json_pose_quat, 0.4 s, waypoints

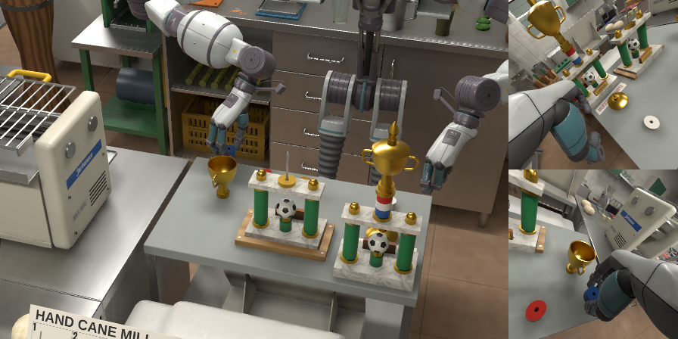R 484 -302 82, 1 -1 -100, 82 -57 1, 26, tips 21 33 153, 34 80 155, 9 80 154. L 576 270 134, -1 0 -100, -94 34 1, 28, tips 24 -24 133, 25 -92 135, 9 -54 93. Base. Camera 2157 236 1273, -78 -22 -58, -27 96 0
{"right": {"position": [0.484, -0.302, 0.082], "rotation": [0.007, 0.886, 0.464, 0.001], "gripper": 0.026, "thumb": [0.021, 0.033, 0.153], "index": [0.034, 0.080, 0.155], "middle": [0.009, 0.080, 0.154]}, "left": {"position": [0.576, 0.270, 0.134], "rotation": [0.004, 0.575, -0.818, -0.003], "gripper": 0.028, "thumb": [0.024, -0.024, 0.133], "index": [0.025, -0.092, 0.135], "middle": [0.009, -0.054, 0.093]}, "base": [0.000, 0.000, 0.000]}

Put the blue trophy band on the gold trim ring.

{"right": {"position": [0.502, -0.308, 0.170], "rotation": [0.006, 0.886, 0.464, 0.000], "gripper": 0.012, "thumb": [0.022, 0.046, 0.150], "index": [0.033, 0.072, 0.152], "middle": [0.008, 0.074, 0.152]}, "left": {"position": [0.576, 0.270, 0.135], "rotation": [0.003, 0.575, -0.818, -0.002], "gripper": 0.029, "middle": [0.009, -0.054, 0.092]}, "base": [0.000, 0.000, -0.001]}
